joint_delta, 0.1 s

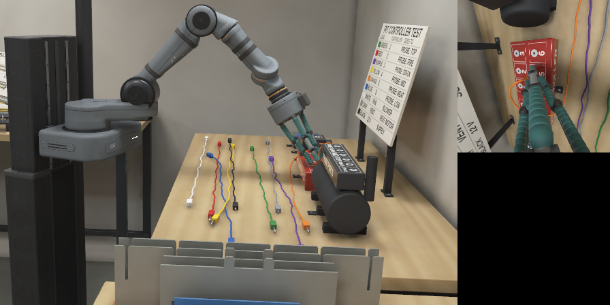R joints -35 18 33 102 -46 17 84, 714 196 941, 57 -1 -82, -46 -83 -31, 27. Torso joints 725. Base. Camera 1033 -1457 1347, -33 92 -23, 94 34 3

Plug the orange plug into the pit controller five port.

R500499494504501502498501 B500500500
